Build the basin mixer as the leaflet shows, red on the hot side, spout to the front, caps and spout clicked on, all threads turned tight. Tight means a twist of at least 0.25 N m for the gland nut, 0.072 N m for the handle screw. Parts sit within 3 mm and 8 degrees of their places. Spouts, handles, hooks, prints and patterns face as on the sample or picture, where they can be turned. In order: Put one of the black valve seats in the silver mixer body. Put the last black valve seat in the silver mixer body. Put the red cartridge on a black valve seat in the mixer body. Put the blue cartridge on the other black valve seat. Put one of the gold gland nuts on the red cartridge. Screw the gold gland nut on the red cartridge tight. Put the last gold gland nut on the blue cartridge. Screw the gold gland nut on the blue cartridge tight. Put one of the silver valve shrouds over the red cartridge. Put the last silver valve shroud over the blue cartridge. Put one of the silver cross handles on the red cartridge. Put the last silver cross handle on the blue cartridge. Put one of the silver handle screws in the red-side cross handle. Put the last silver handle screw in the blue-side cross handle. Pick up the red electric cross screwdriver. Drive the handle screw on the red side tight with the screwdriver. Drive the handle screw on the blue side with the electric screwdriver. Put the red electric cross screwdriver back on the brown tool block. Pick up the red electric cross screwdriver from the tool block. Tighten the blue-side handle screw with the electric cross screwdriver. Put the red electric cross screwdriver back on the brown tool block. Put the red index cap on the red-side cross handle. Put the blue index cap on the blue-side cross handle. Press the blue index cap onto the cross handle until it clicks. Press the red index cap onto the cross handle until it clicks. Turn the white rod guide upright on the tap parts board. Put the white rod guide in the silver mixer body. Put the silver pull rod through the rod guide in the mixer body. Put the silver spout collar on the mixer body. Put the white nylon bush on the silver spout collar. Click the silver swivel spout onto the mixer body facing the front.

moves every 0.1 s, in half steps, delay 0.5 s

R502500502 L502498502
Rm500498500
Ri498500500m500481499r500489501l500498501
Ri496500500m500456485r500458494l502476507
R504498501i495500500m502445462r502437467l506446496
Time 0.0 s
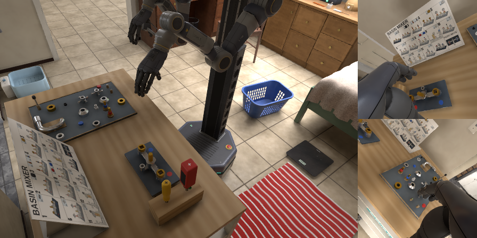C543 R460642547500600500437500422096t515488623i521606624m504606625r487607622l472604602e511655588 L476635438500600500563500578096t515512623i521394624m504394625r487393622l472396602e549632483

Rm502459456r503449447l507439468
Ri498500500m502482469r502477457l505461455
Rl501489465
Rm500499494r500500496l500500486
Rt500501500i500499500m500500495r500501495l500501493
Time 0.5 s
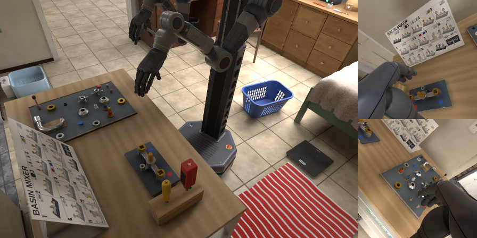C543 R460642548500600500437500422080t515488623i517606624m504561609r488563614l474577609e511655588 L476635438500600500563500578096t515512623i521394624m504394625r487393622l472396602e549632483

R487500499500502500500t500509501i500491501 L518498500
R467500497500504500500t500513501i500489501e463494527 L543498501
R446500496500506500500t500515501i500485501r500500499e444488533 L568498501
R429498493500508500500t500513500i500486500e431482540 L585496503
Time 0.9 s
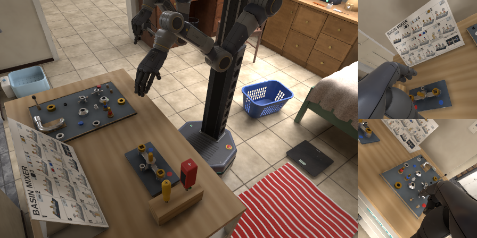C543 R460642548500600500437500422072t515488623i516605624m506543578r490540571l478538564e511655588 L476635438500600500563500578096t515512623i521394624m504394625r487393622l472396602e549632483

R414498493500512502500t500513500i500487500e423476540 L599496502
R406498490498514502500t500514500i500488500e425472531 L607496503
R401498489498514502500t500513500i500488500 L613494503
R401498489500514502500t500510500i500488500 L613494501
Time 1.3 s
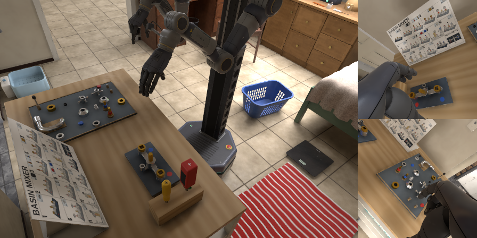C543 R455642547500600500436500423056t515498624i516595625m506544574r490541566l478539559e507654591 L482635438500600500563500578096t515512623i521394624m504394625r487393622l472396602e551633483

R402500491500516502500t500509500i500489500 L613496501
R402500491498518502500t500509500i500496500 L613496501
R402500491498516502500t500503500i499496500 L613496503
R402498491500516502500t500504500 L613496503
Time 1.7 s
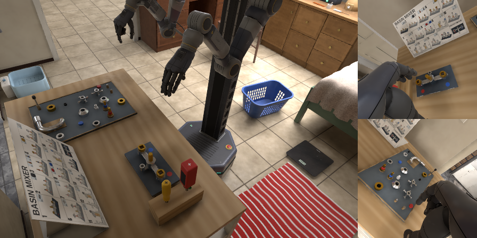C543 R433642545501600500428501430028t515517624i516576625m506544574r490540566l478539559e487647601 L506634439500600500563500578096t515512623i521394624m504394625r487393622l472396602e563643486

R416498492500514502500t500504499i500494499e452466494 L595496501
R441500495500510502500t501514496i502485496m500500498r500500497l501501498 L567496499500500500500e531506491
R458500497500508502500t500504499i501495499m501500500r500500499l501500500 L549496499e556504475
R465500498498508502500t500509498i501492498m500500498r500500498l501500498 L546498502e577500468
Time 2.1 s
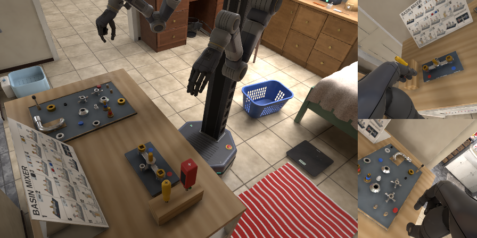C543 R411642543500600500421500439014t515527624i516568625m506543574r490540566l478539559e473640601 L530633439500600500563500578096t515512623i521394624m504394625r487393622l472396602e573647488

R465498498498506502500t499493502i498509502m500500501r500500502l500500501 L548498502e578498474
R456498498500508500500i499508502l500500501 L556498502e576496483
R439500495500510500500i499508502m500500502 L572496500e580494492
R427500494500510502500 L584498502e580494502
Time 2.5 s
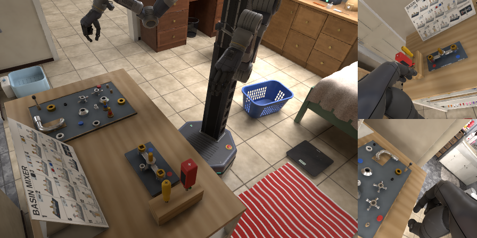C543 R397642541501600501416501445001t516535622i516557623m506543573r490540565l479539558e465635600 L544632439500600499563501578096t515512623i521394624m504394625r487393622l472396602e578649488

R416498492500512502500 L591496502e576494512
R408498490500514502500 L591496502e569494517
R410498492500512502500 L580496500e555494518
R419498494500510502500 L564498500e540494516
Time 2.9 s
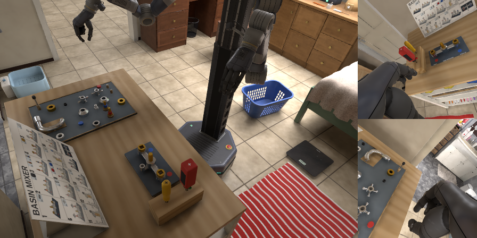C543 R387642540501600500413501450008t515530624i515563625m506543574r490540566l479539559e461631598 L555632439500600499563500578096t515512623i521394624m504394625r487393622l472396602e595649483

R433498495498510502500 L537498502e522496507
R448498495498508502500 L515500501e508498500
R471498498 Le502498498
hold
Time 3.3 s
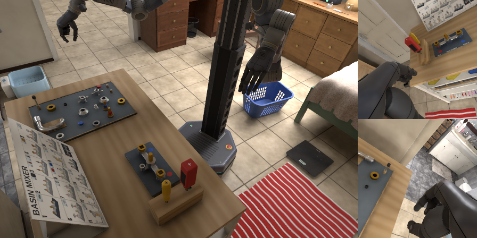C543 R368642538501600501409501458010t515529624i515564625m506543574r490540566l479539559e451621592 L574631439500600499563501578096t515512623i521394624m504394625r487393622l472396602e611648485

hold
hold
hold
hold
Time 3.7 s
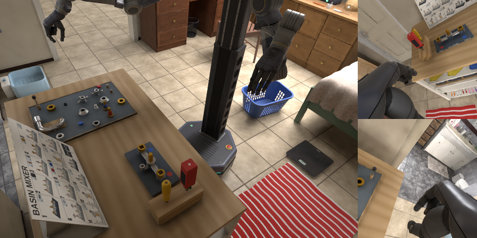C543 R353642537500600500407500464010t515529624i515564625m506543574r490540566l479539559e444610583 L580631439500600500563500578096t515512623i521394624m504394625r487393622l472396602e617647488

hold
L504498501
hold
L504500501
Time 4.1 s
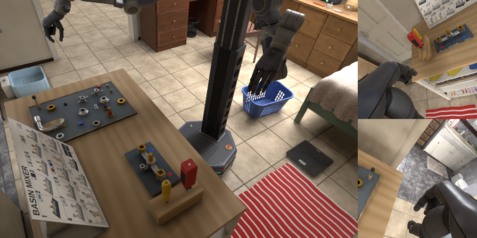C543 R354642537500600500407500464010t515529624i515564625m506543574r490540566l479539559e444610583 L580631439500600500563500578096t515512623i521394624m504394625r487393622l472396602e617647488

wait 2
B501499503
B503495512
B507490526
B511485540
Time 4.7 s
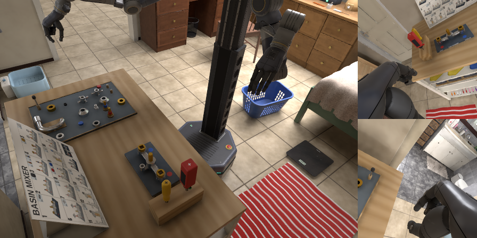C543 R354642537500600500407500464010t515529624i515564625m506543574r490540566l479539559e444610583 L580631439500600500563500578096t515512623i521394624m504394625r487393622l472396602e617647488

B514481552
B517478562
B519475569
B520474572
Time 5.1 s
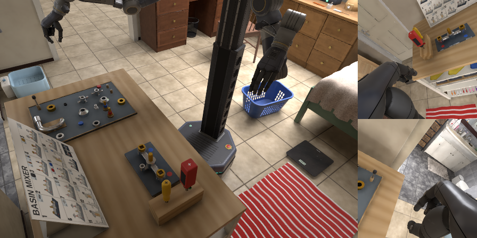C543 R353642529500600500408500460010t515529624i515564625m506543574r490540566l479539559e441610579 L583631440500600500560500580096t515512623i521394624m504394625r487393622l472396602e617647490

B520474572
B519475570
R505496503 B518477564
B515480555
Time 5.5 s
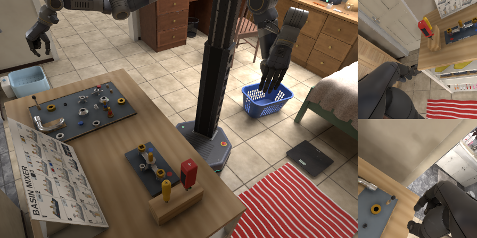C543 R350642491500600500417500444010t515529624i515564625m506543574r490540566l479539559e428610556 L592631445500600500544500590096t515512623i521394624m504394625r487393622l472396602e617647500

B512484544
B508489531
B504494517
hold
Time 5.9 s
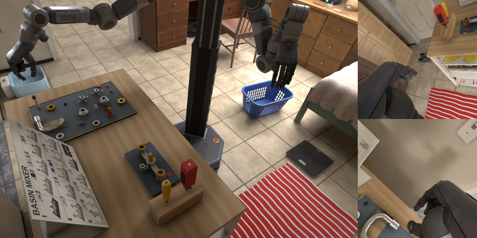C543 R354642452500600500429500430010t515529624i515564625m506543574r490540566l479539559e420610534 L601631452500600500527500596096t515512623i521394624m504394625r487393622l472396602e616647509

R505496505500500500500
R503496503
hold
hold
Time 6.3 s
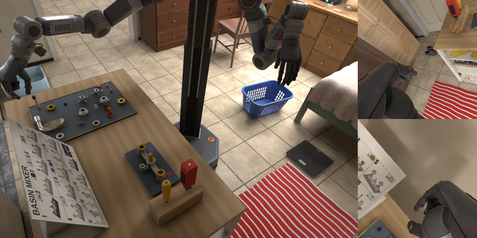C543 R361642426500600500438500422010t515529624i515564625m506543574r490540566l479539559e416610513 L606631457500600500515500599096t515512623i521394624m504394625r487393622l472396602e613648517

hold
hold
hold
hold
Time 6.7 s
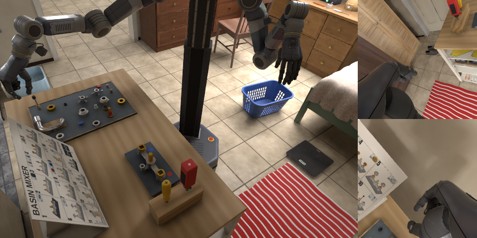C543 R362642427500600500438500422010t515529624i515564625m506543574r490540566l479539559e416610513 L607631457500600500515500599096t515512623i521394624m504394625r487393622l472396602e614647517

hold
R502502502 L502502502
R502510502e502510498 L500512502e500512498
R502522502e500524498 L500524502e502526498
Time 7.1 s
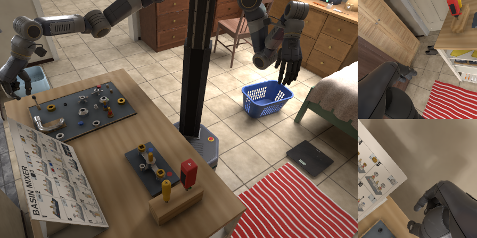C543 R362642427500600500438500422010t515529624i515564625m506543574r490540566l479539559e416610512 L607631457500600500515500599096t515512623i521394624m504394625r487393622l472396602e614647517

R500534502e500536498 L500536502e502536498
R500542502e502542498 L502546502e497544503
R502550502e502546498 L502552502e491548506
R502548502e502544498 L502550502e493546504
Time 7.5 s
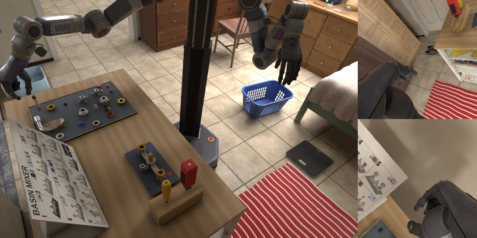C543 R362643427500600500438500422010t515529624i515564625m506543574r490540566l479539559e416611512 L607632457500600500515500599096t515512623i521394624m504394625r487393622l472396602e613648518

R502542502e502542498 L501544504e498542500
R503538503e502540498 L501540504e502540498
R503538503e500540498 L502540502e502540498
R501538504e500540498 L502540502e502540498
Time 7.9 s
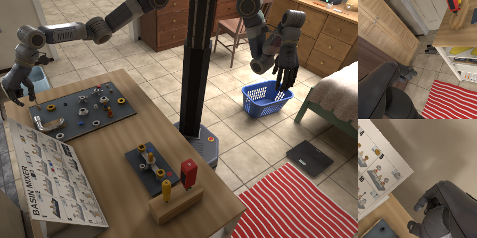C543 R362651427500600500438500422010t515529624i515564625m506543574r490540566l479539559e416617512 L607641457500600500515500599096t515512623i521394624m504394625r487393622l472396602e613655518

R500538502e500540498 L502538502e503540497
R500540502e502540498 L500540502e502540498
R502540502e502540498 L500542502e500542500
R502538502e500540498 L502540502e502540500
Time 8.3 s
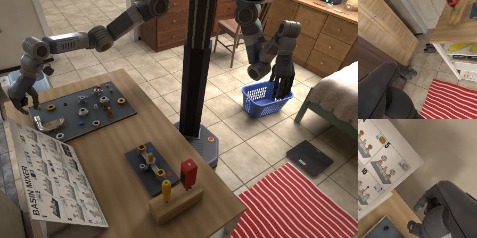C543 R362662427500600500438500422010t515529624i515564625m506543574r490540566l479539559e417629513 L607652457500600500515500599096t515512623i521394624m504394625r487393622l472396602e612667519

R502538502e500538498 L503540503e502540498
R500536502e500538498 L503538503e503540497
R500528502e499536496 L500530502e512534491
R502516502e499526496 L500518502e514522491
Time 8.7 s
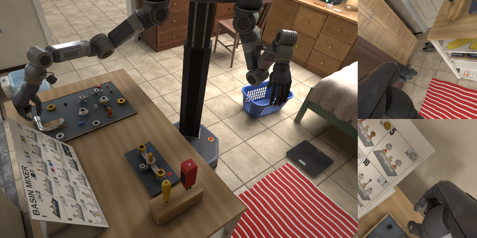C543 R362670427500600500438500422010t515529624i515564625m506543574r490540566l479539559e417636513 L607660457500600500515500599096t515512623i521394624m504394625r487393622l472396602e612674518

hold
hold
hold
hold
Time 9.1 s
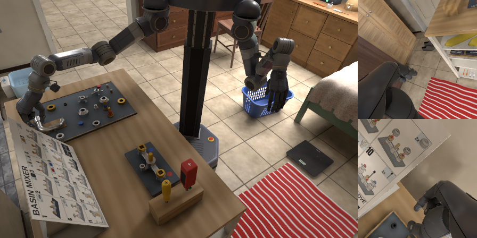C543 R361680427500600500438500422010t515529624i515564625m506543574r490540566l479539559e416647512 L607669457500600500515500599096t515512623i521394624m504394625r487393622l472396602e613685518

hold
R499504504
R496510509
R490528512
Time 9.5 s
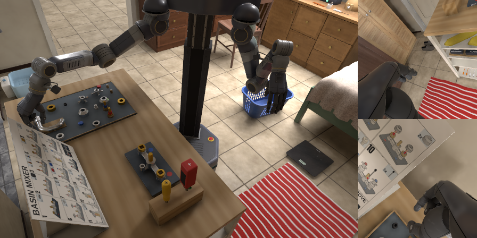C543 R362680427500600500438500422010t515529624i515564625m506543574r490540566l479539559e416648512 L607669457500600500515500599096t515512623i521394624m504394625r487393622l472396602e614686517

R489546513500502500500
R489558513
R490558510498502500500
R494550508
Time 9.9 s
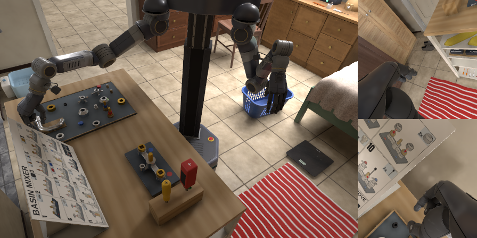C543 R361682427500600500438500422010t515529624i515564625m506543574r490540566l479539559e416649513 L607670457500600500515500599096t515512623i521394624m504394625r487393622l472396602e614686517

R497538507 L502500502
R499520504
hold
R502498502
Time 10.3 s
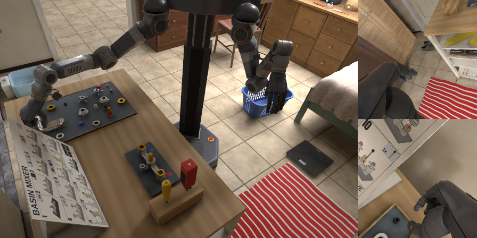C543 R359692429500600500437500422010t515529624i515564625m506543574r490540566l479539559e417652514 L607670457500600500515500599096t515512623i521394624m504394625r487393622l472396602e614686517

hold
hold
hold
R507508496500486500500
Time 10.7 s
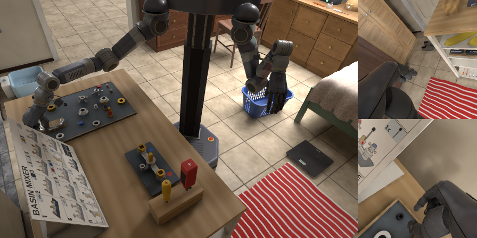C543 R358699430500600500437500423010t515529624i515564625m506543574r490540566l479539559e419655514 L607670457500600500515500599096t515512623i521394624m504394625r487393622l472396602e614686517

R514520491500472500500
R514528491500468502500
R509532494500470502500
R506530499500480500500
R504524501
R501512504
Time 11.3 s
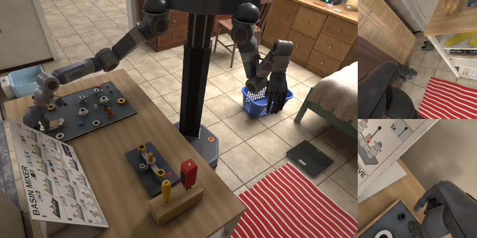C543 R359701429500600500445500417010t515529624i515564625m506543574r490540566l479539559e419655513 L607670457500600500515500599096t515512623i521394624m504394625r487393622l472396602e614686517

hold
R501500504
Rt500504500i500496500
Rt500505500i500495500
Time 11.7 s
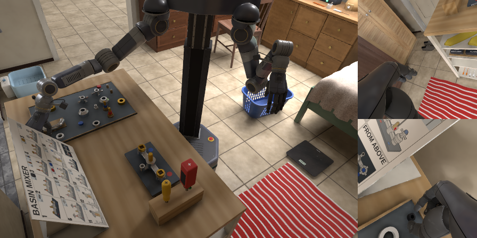C543 R360708428500600500458500409010t515529624i515564625m506543574r490540566l479539559e420654511 L607670457500600500515500599096t515512623i521394624m504394625r487393622l472396602e614686517

Ri500495500
Rt500504500i501494500
Rt500504500i501494500
Rt501502499i501495498r500500499
Rt501506498i501492497m500500498r500500498l500500498
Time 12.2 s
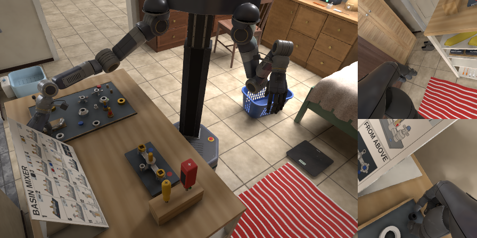C543 R360708428500600500458500409009t515529624i515564625m506543574r490540566l479539559e420654511 L607670457500600500515500599096t515512623i521394624m504394625r487393622l472396602e614686517

Rt501511496i502489495m500500497r500500497l501500497
Rm500500497r500500497
Rt501512497m500500497r500500497l501501497
Rt501507498i501493498m500500497r500500497
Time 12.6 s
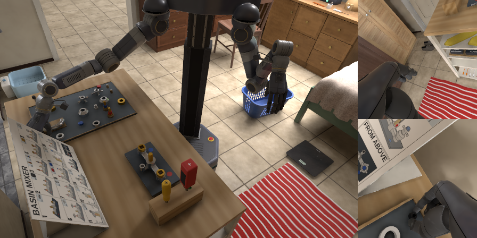C543 R360708428500600500458500409004t515533625i516560627m506543574r490540566l479539559e420654511 L607670457500600500515500599096t515512623i521394624m504394625r487393622l472396602e614686517

Rt501508498i501492498m500500497r500500497l500500498
Rt501509497i501491497m500500497r500500497l500500498
R502498502t501511497i502490497m500500497l500500498
R502484502t500509497i501491497m500500497r500501497l500501498
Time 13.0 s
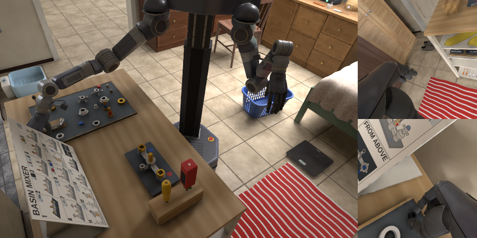C543 R360708428500600500458500409002t515534624i516558625m506544572r490540563l479539557e420654511 L607670457500600500515500599096t515512623i521394624m504394625r487393622l472396602e614686517

R500466502t500505499i500495499m500500497
R502444500500498500500t500504499i500496499m500501498r500501499
R506428499t501504499m500501500r500501500l500500501
R517412494500496500500m500500501r500501501e483476508
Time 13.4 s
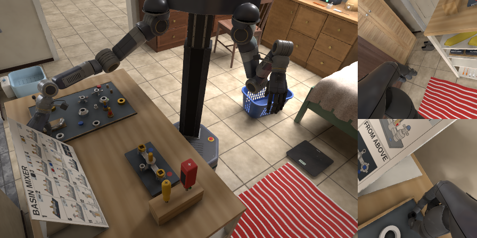C543 R360708428500600500458500409002t515534624i516558625m507544568r490540560l479540554e420654511 L607670457500600500515500599096t515512623i521394624m504394625r487393622l472396602e614686517

R531408491e485478505
R554416484500496500500
R576434475500496500500t500506498i501494498
R591460467500494500500t500505498
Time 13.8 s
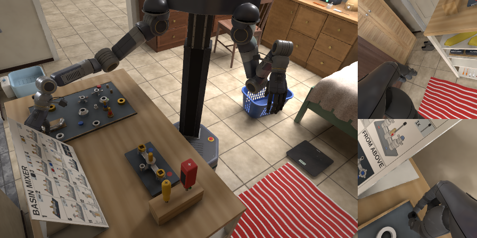C543 R360700428500600500458500409003t515534624i516559626m507545565r490541558l478541552e419652512 L607670457500600500515500599096t515512623i521394624m504394625r487393622l472396602e614686517

R598480464t500506498i501493498
R602492463500496500500t501508498i501493498m500500499r500500499
R603498465500494500500t501509498i501492498m500500498r499501498l500501499e518514482
R603498465502494498500t501510497i501490497m500501498l500501498
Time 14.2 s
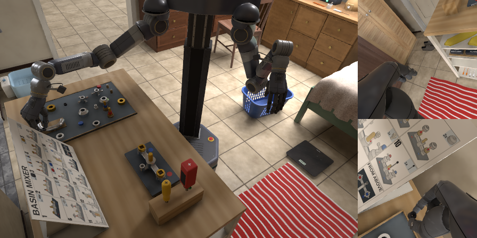C543 R369682425499600500461500408003t515534624i516559626m507544566r490542559l478541553e417651513 L607669457500600500515500599096t515512623i521394624m504394625r487393622l472396602e614686517

R603498465500494498500t501510497i502489496
R602500463500494500500t501508498i502491497m500500499r500501499
R602500463500494500500t501505499i501495498
R602498463t500504499i500496499m500499501r500500501l501500501e525498466
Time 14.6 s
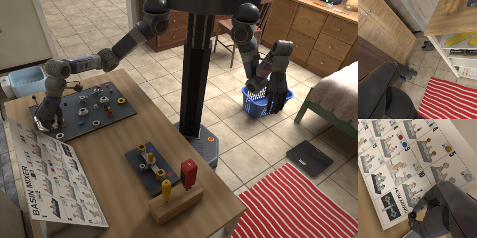C543 R390678416499600500464500407002t515534624i516559625m507544565r490542558l478541553e421655510 L607670457500600500515500599096t515512623i521394624m504394625r487393622l472396602e614686517

R601498465500494500500t501505499m500499502r500499502l501499502e525494466
R601498465500494500500e530494462
R603500465500494498500m500500502e536492459
R600500463500494498500e537490457
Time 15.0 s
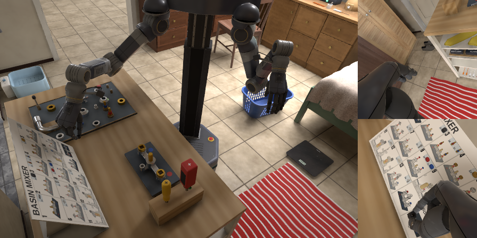C543 R412678408499600500468500405002t515534624i516558625m507545564r490543556l478542551e427657504 L607670457500600500515500599096t515512623i521394624m504394625r487393622l472396602e614686517

R600498463500496500500e541486456
R601498465500496500500e545484455
R601498465498496500500e550482456
R601500465498496500500e554482457
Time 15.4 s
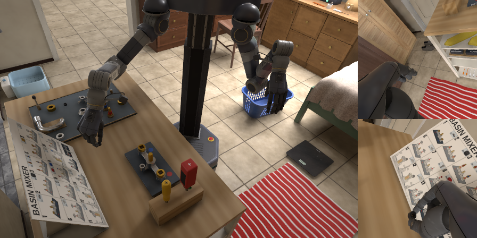C543 R435678400499600501472500404002t516534624i516559626m507544565r490542558l479541553e433656496 L607670457500600500515500599096t515512623i521394624m504394625r487393622l472396602e614686517

R601502465500494500500e558476456
R597510466
R591518467498496500500
R572534476498496500500
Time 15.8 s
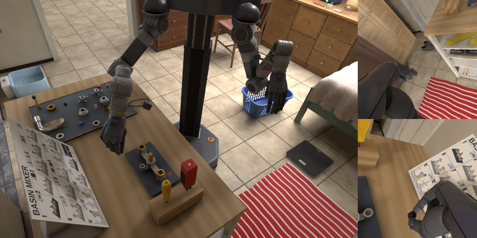C543 R456678391500600501475501403002t516534624i516559626m507544566r490542558l479541553e443652486 L607670457500600500515500599096t515512623i521394624m504394625r487393622l472396602e614686517

R550544485t500505498i501494498r500499501l500500501
R523544493t500506498i501493498
R506536499t500504499i501495499
R498520502500498498500
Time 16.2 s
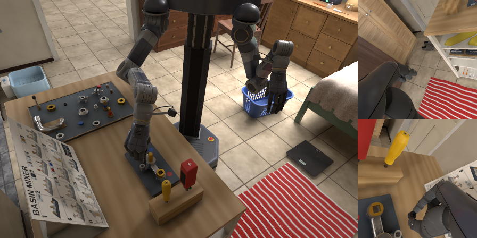C543 R478680383499600501479501402002t516534624i516559626m507544566r490542558l479541553e456648478 L607670457500600500515500599096t515512623i521394624m504394625r487393622l472396602e614686517

R499506504
hold
hold
hold
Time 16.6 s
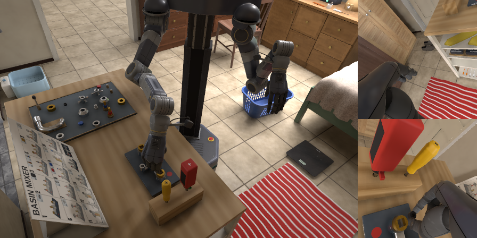C543 R487689379499600501480500402002t515534624i516559626m507544566r490541559l478541554e462650477 L607670457500600500515500599096t515512623i521394624m504394625r487393622l472396602e614686517

hold
R497498503
hold
hold
